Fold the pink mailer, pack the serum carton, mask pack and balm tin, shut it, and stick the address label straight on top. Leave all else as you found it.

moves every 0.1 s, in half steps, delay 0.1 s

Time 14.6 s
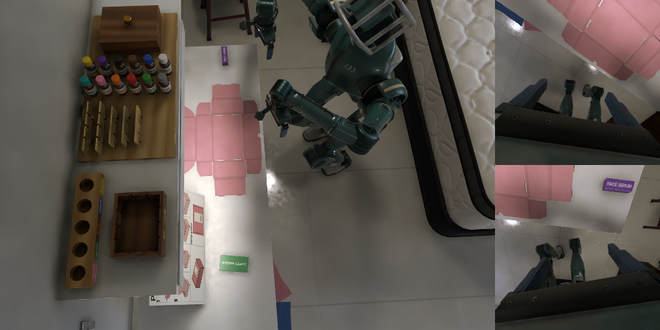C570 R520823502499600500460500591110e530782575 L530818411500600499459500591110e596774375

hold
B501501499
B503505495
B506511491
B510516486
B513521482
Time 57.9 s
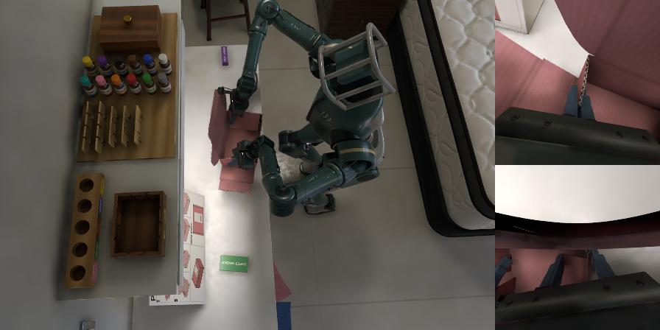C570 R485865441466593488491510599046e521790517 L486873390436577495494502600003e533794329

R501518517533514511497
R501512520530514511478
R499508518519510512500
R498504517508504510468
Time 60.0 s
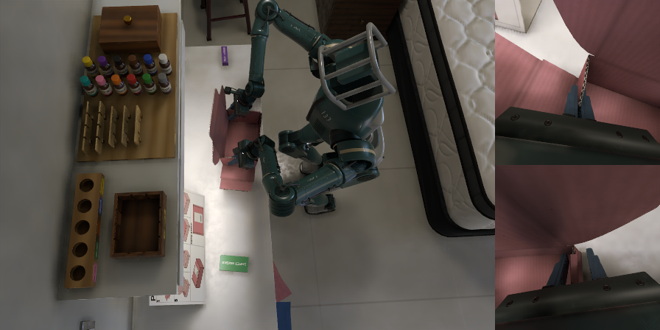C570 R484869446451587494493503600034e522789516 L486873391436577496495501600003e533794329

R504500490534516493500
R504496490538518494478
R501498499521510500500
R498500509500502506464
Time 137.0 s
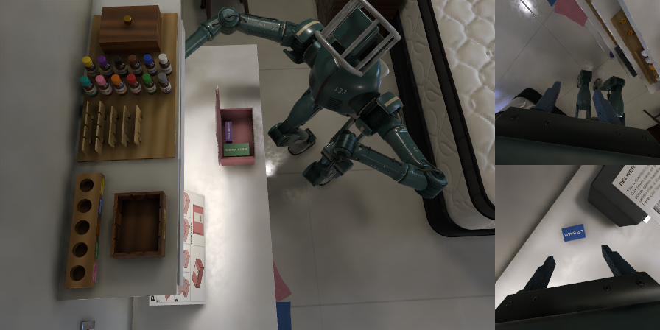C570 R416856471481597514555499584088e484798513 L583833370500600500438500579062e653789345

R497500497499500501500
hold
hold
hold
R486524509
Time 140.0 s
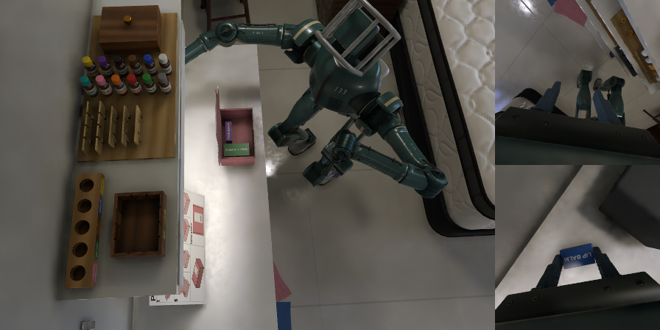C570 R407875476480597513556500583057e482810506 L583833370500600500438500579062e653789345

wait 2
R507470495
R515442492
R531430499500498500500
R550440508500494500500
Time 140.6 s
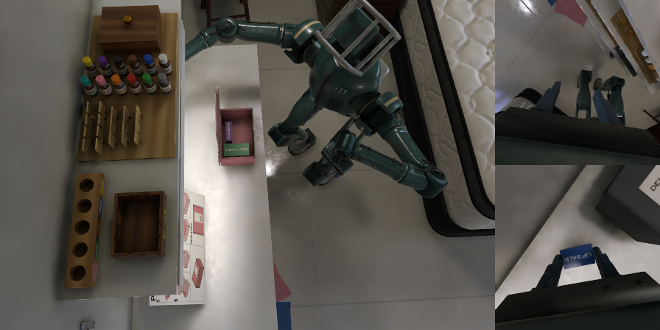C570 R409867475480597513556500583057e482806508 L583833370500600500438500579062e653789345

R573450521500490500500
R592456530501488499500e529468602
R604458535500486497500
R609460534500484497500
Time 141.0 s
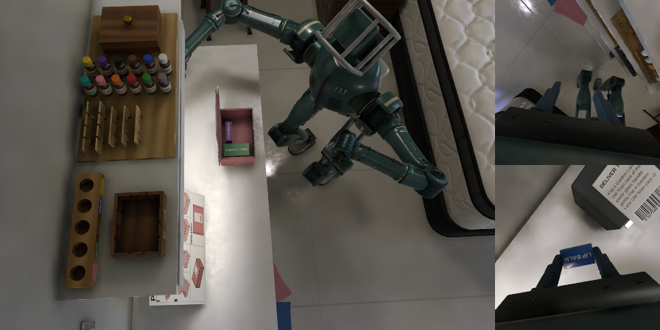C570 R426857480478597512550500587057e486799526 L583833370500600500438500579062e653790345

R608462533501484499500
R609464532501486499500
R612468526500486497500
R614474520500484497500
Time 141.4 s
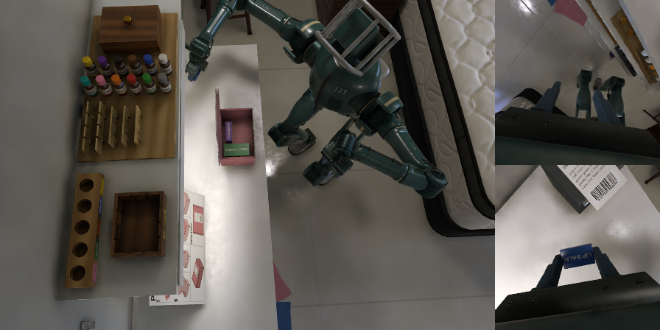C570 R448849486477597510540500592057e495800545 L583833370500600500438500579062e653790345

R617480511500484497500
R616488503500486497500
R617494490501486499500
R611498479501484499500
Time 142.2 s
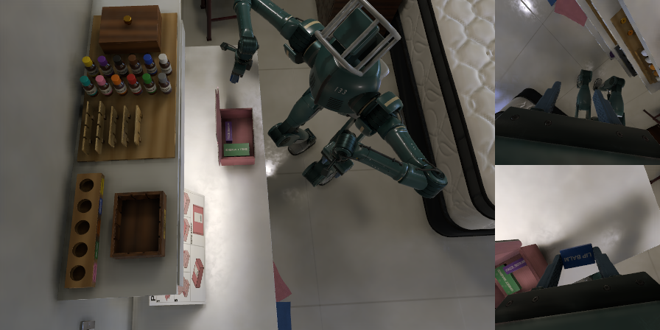C570 R492845479475597504518500598057e500801553 L583833371500600500438500579062e653790345

R530504387500486497500
R523508380500484497500
R514512378499484499500e473456370
R508514375499484499500e482466371
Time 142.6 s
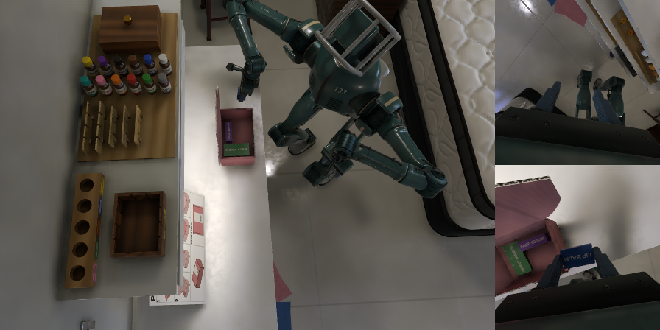C570 R498846456475597503507499600057e491788530 L583833371500600500438500579062e653790345

R505516378499484499500e489482382
R504516385499484499500e495496390
R502512421497490500500e499500426
R500506462497496500500
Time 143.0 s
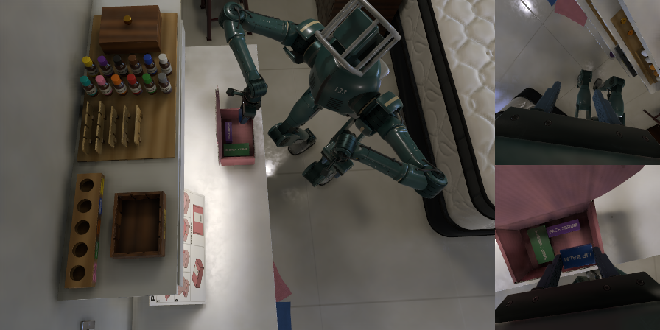C570 R499849432476597500496499600057e488783504 L583833370500600500438500579062e653789345

R499502489
hold
hold
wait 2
R496532499
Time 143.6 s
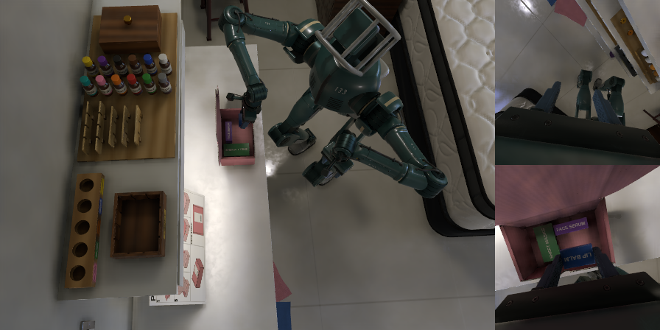C570 R499849430476597499495500600057e488783500 L583833370500600500438500579062e653789345

R490566499
R487582499
R489576501
R492562500
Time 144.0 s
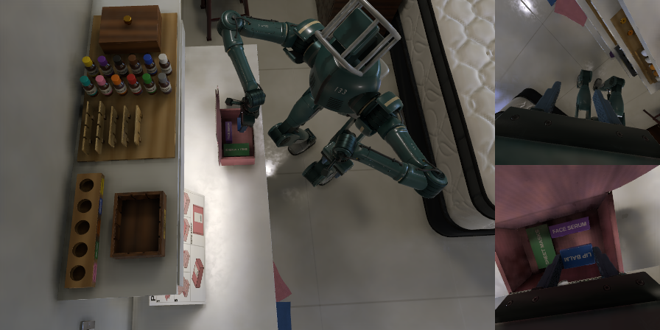C570 R498858429476597499495500600057e486789498 L583833370500600500438500579062e653789345

R494550500
R499540499e497514492
R500532500500500500510e499510489
R500518500
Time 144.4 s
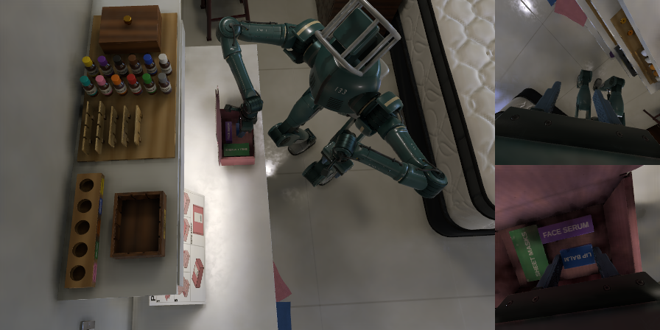C570 R496872429476597499496500600057e485794496 L583833370500600500438500579062e653789345

hold
hold
hold
hold
R508468500 L462502495497500503492
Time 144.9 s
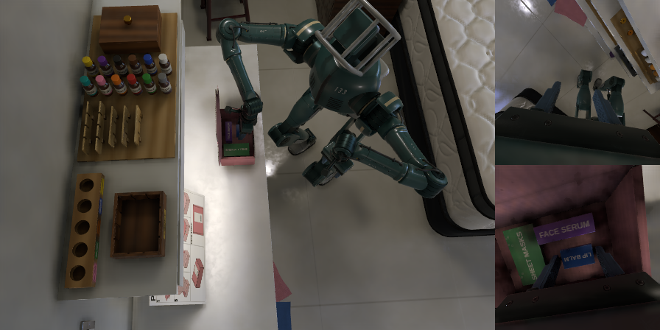C570 R496874429476597499495500600067e485795496 L583833370500600500438500579062e653790345

R516436501 L423502490496500504485
R518420501 L406502488495500506500
R518422501500498500497 L405502489496500507488
R516426503501494499500 L406502488496500507500e425474505
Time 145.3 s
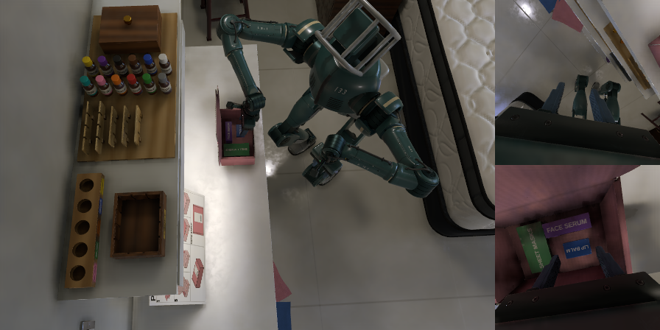C570 R498865430476597499495500600067e486790497 L573833369498600498438500579048e642785344

R510432507503490497495 L410504489496500507500
R499442513503480494500e507478531 L444502493496500504500
R492450517502470491494e504486544 L479502497
R485456522502464491500
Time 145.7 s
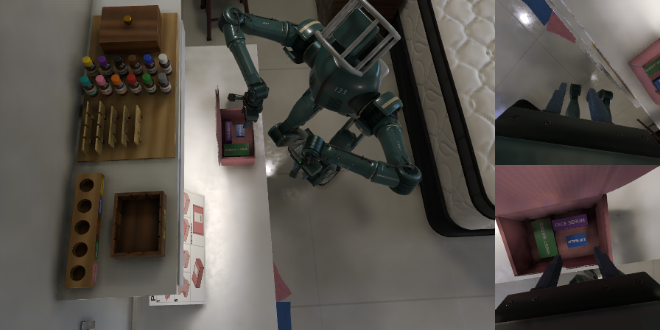C570 R501849431478598498487499599059e488784502 L553834366494600495438500579041e628781345

R481460524504460490493 L500500500
R481462524504460490500
R483460525504460490494
R481460526504460490500
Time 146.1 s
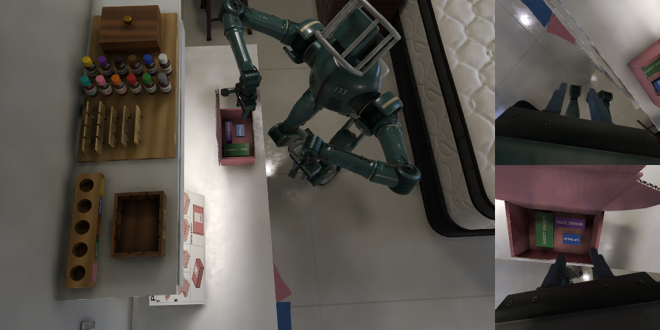C570 R498841435485599495463499593046e488784512 L553834366494600494438500579041e628781345

R481462524502462491500
R489478515503476494500
R496492504
hold
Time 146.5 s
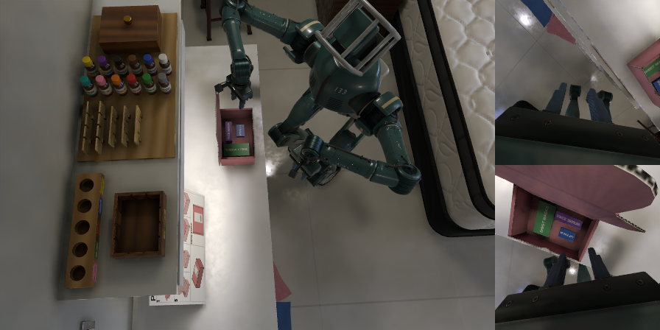C570 R494832441493600494438501579040e488786518 L553834366493600494438500579041e628781345

hold
R500502500500500500500 B500501499
B500503494
R500500500 B499508485
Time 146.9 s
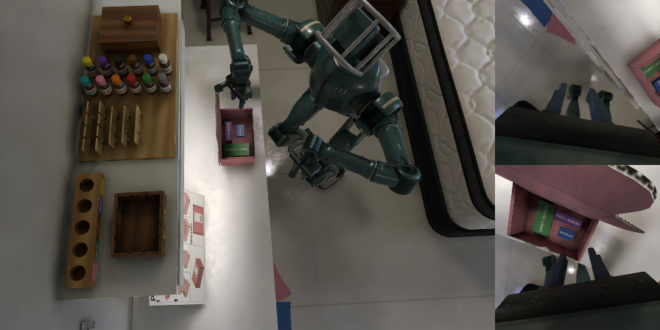C570 R494833441493600495438500579040e488786518 L553834366493600494438500579041e628781344

B499514474
B499520463
B499525453
B498529445
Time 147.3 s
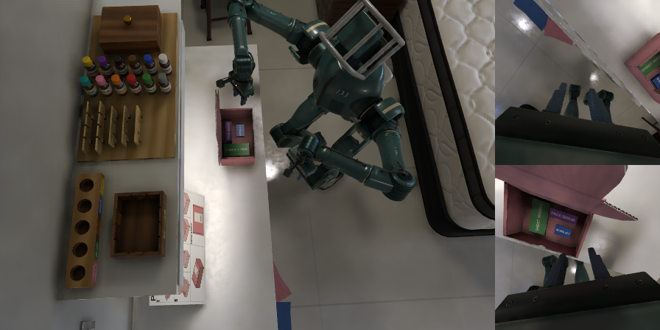C570 R496832445493600495445500584040e496786522 L549834366493600495445500584041e623781339

B498532439
B499535434
B499537431
B499537430
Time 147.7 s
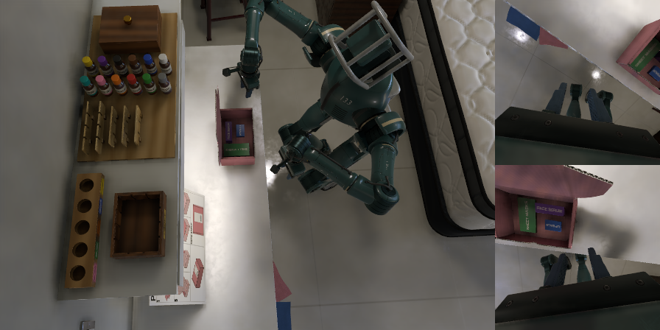C570 R502832454492600496459500591040e515786530 L541834367492600496459500591041e608781328

B499536432
B499535434
B498532439
B498529445
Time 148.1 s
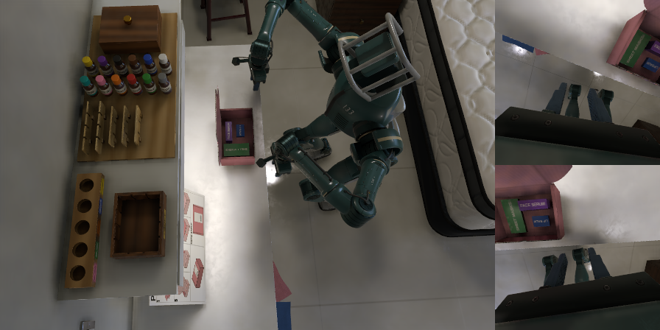C570 R512832463492600498481500598040e539786534 L530834370492600498481500598041e589781318

B499524453
B499520463
B499515473
B499509483
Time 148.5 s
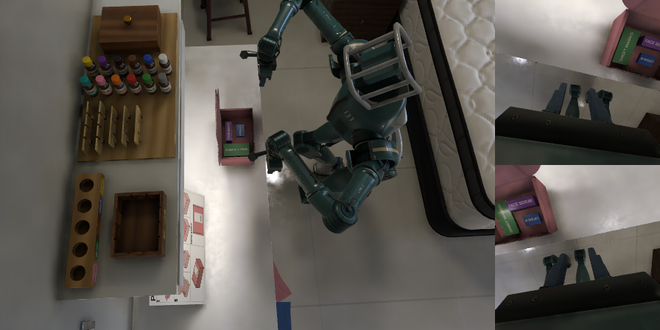C570 R519833468491600499493500600040e556786535 L525834373492600499494500600041e575781313

hold
hold
hold
hold
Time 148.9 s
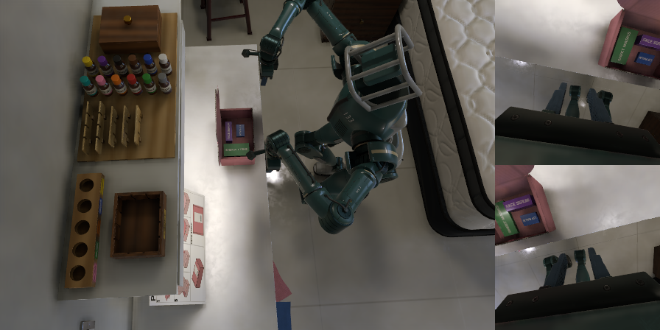C570 R520832469491600499495500600040e560786535 L524834374491600499496500600041e572781312

R489500498494520495500
R479500497488540489500
R471500496484550488500
R473500494482550487500
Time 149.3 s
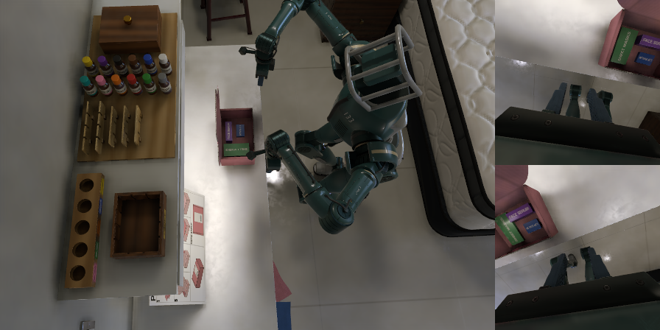C570 R517832468496600495514506599040e559786534 L524834374491600499496500600041e572781312

R473498494482550487500
R473498494484550488500e497502497 L497500500500504500500
R470498494484550488500e497500497 L480494504501522501500
R470498494484548488500 L464490507502542504500
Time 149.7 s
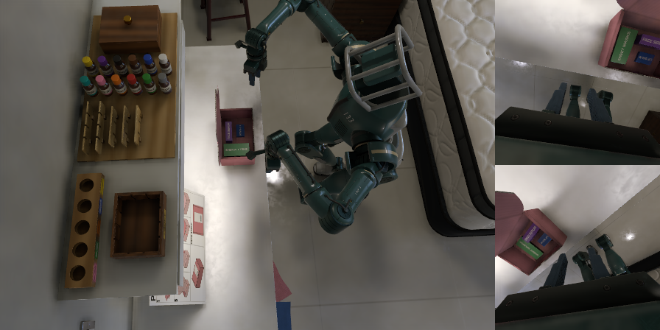C570 R511832467501598483550514585040e558788534 L524834374491600500498500600041e572781312

R470500494485548487500 L455488511502552504500
R470500494484548488500 L454488509502554504500
R470498494484550488500 L454486509503554506500
R470496494484550488500 L454486509503552506500
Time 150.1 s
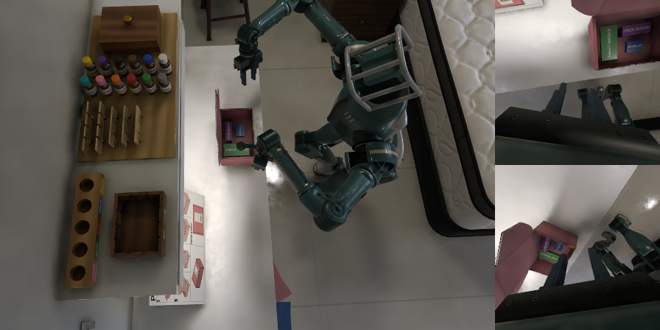C570 R504832466502595470578517560040e557789533 L514831376489599505535499594041e568783315

R470498494482550487500 L455486511503552506500e482502516
R469500496484548488500 L457488509503554506500
R467498497484548488500e501500501 L457486509503554506500
R464496495484546488497e500498500 L455488508502554504497
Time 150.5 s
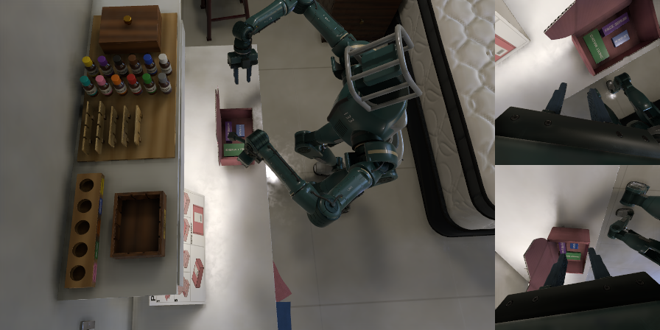C570 R498831465498591459595514526040e557791534 L505828378489599511568499573041e564784318

R463498496485544489500e497500497 L454490509502552504500
R460500496487544488500 L451490509503548506500
R455500497488540489500 L446492505503542506500
R450500495488534492500 L439492504502534504500
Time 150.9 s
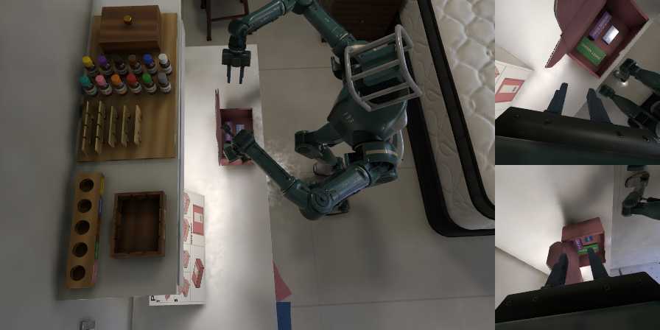C570 R491831464492587451600507497037e556791533 L496826379491598516588500547038e558786324

R436502496493522496500 L431498502501522501500
R429502498496510499500 L426502501501510501500
R450504495 L449504497
R480502498500500500500 L477502498499500501500
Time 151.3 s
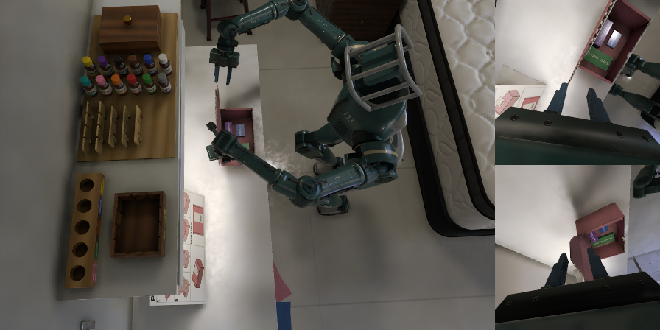C570 R477831463488584448598501479037e550792527 L480826380493598519595501531038e550788335

hold
hold
hold
hold
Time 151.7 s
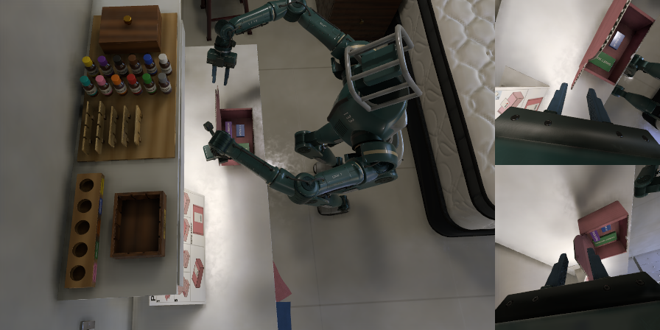C570 R475831463488584448598501479037e549793525 L479826379493598518595501531038e549789337

R499500501 L500498500
hold
hold
R498520487 L499522504e500502497
R495538476 L498544509
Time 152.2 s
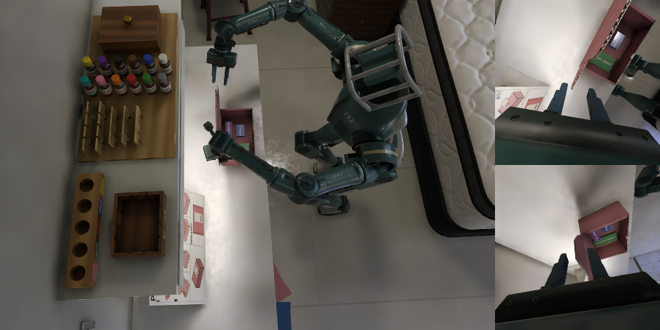C570 R475831463488584448598502479037e549793525 L479825379492598518595502531038e549789337

R494548471 L495556509
R494542473500500500485 L495550509500500500484
R499528483 L499530507
R503510494500502500482 L503510503500500500477
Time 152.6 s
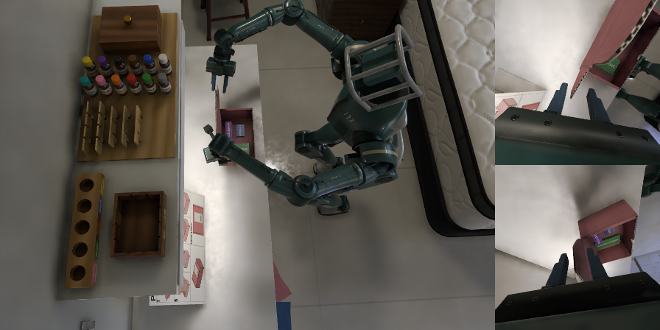C570 R474840457488585448598501479031e546796523 L478835381493598518595502531036e548792336

R507500501 L507500501
R511498499500500500486 L511500502500500500482
R513500498 L511500502
R510500498 L510500501
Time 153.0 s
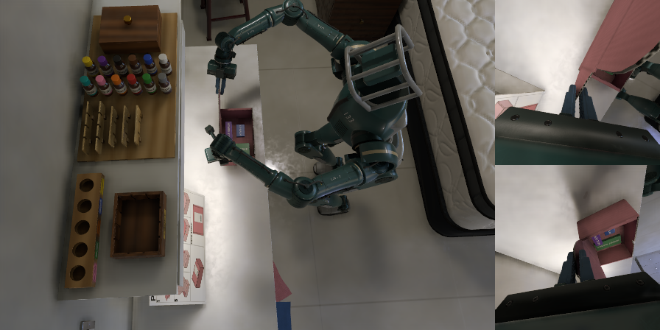C570 R476841457488585448598501479005e547796524 L479837382493598518595502531005e548793335

R506500500
hold
R501500501
hold
hold
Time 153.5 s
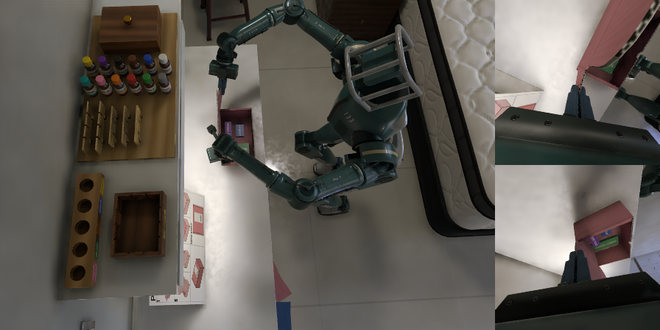C570 R477841456488585448598501479002e547796525 L481837382493598518595502530002e549793334

hold
R510500495500528500507e519478517 L509500505500472500507
R521500492500556500500e534458528 L519500509500444500500
R528500487500568500500e538442521 L523500513500430500500e519478482
R525500485500570500500e530434500 L522500517501428499500e514476491
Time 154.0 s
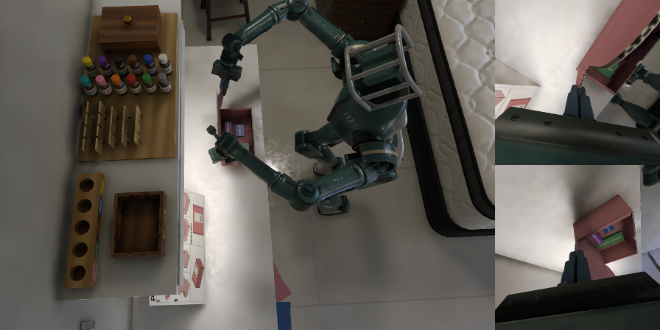C570 R478841456481584450594501467002e551792528 L482837383490598517591502542002e551792332

R523500480500572500500 L519500520501428499500e510474501
R520500478499572499500 L515500522501428499500
R517500475499574499507 L514500523501426499500
R513500471500576497500 L511500526501424499500
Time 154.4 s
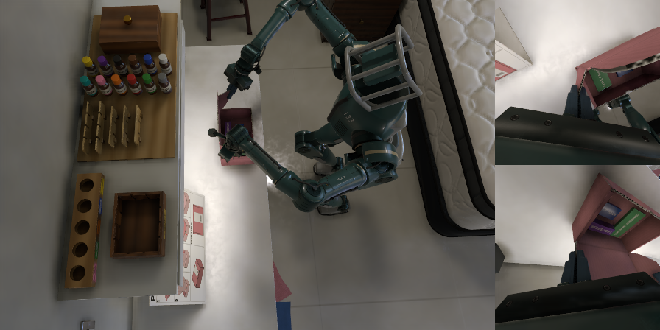C570 R484841452456584468560501420003e556778525 L486837387481598510552501586002e553786331

R511502470501578499500e476466419 L508502529501422499500
R507502471500572500500e464500435 L504502528501428499500
R503502476499562501500e467508441 L500502524503440500500
R502504486499540504500 L504504514503464503500
